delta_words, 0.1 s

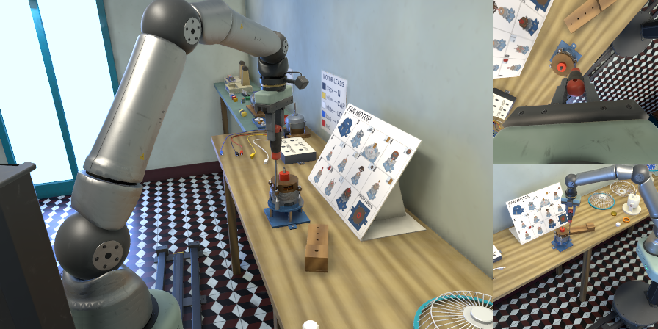R 55 333 1021, 0 100 0, -60 0 -80, 29. Base. Camera 610, -2 38 93, 100 7 0

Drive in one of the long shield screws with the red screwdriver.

R down 1 away 1 cw 2 close 9
